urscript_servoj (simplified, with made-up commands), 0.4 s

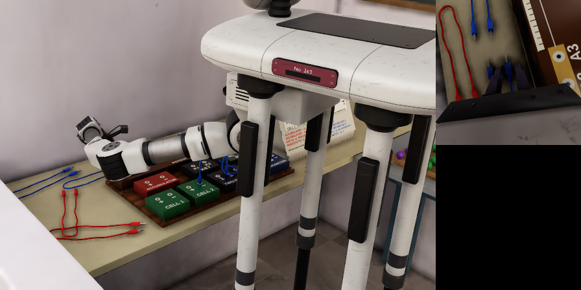R joints -40 72 90 71 70 75 80, 811 -99 816, -15 -58 -80, -96 26 0, 27. Torso joints 672. Base. Camera -440 1020 1676, 55 -72 -42, -79 -61 3
servoj([-0.6949, 1.2622, 1.5788, 1.2427, 1.2283, 1.3061, 1.3944])
rq_move(194)
set_torso([0.672])
set_base([0.000, 0.000, 0.0000])

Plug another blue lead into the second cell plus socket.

servoj([-0.6944, 1.2614, 1.5800, 1.2423, 1.2303, 1.3042, 1.3944])
rq_move(248)
